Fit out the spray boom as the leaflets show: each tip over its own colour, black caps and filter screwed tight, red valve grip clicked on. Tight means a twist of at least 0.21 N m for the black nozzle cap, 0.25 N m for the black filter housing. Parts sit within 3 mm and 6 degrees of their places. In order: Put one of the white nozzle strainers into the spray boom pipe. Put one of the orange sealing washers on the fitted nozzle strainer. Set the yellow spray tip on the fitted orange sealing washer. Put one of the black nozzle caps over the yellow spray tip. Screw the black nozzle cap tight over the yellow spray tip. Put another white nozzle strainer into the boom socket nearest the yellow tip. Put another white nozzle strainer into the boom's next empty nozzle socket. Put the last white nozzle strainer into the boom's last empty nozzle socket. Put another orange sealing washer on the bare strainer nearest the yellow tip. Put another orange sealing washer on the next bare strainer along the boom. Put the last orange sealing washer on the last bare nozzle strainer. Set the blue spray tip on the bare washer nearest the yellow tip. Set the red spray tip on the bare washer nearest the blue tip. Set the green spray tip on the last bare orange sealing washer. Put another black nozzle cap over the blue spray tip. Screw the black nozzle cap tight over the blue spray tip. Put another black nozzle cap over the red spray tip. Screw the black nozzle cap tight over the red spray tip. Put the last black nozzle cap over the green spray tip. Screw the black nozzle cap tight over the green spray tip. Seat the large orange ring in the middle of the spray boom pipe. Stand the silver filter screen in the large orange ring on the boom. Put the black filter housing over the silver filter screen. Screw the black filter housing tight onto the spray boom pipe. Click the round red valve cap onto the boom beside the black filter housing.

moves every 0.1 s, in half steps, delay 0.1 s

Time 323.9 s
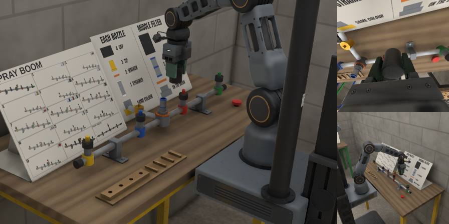C524 R520667699500600500559500581043e568583639

R475480397
R474480399
R475480400
R476484405
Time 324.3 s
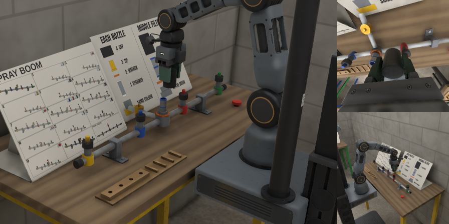C524 R515663677500600500559500581043e573579627

R481500426
R488516455
R493516480
R498506494500500500500
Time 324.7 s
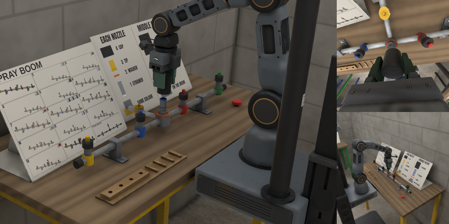C524 R511663661500600500559500581043e576578621

R500500500
hold
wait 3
R502518499
R502538499
